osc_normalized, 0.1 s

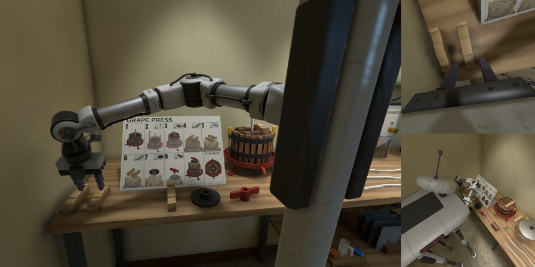R 585 505 85, 31 -5 -95, -15 -99 0, 49. Base. Camera -17 314 407, 93 -26 -26, -27 -96 1

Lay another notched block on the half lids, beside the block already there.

[0.022, -0.004, -0.054, 0.006, 0.003, -0.007, 0.10, 0.000, 0.000, 0.000]
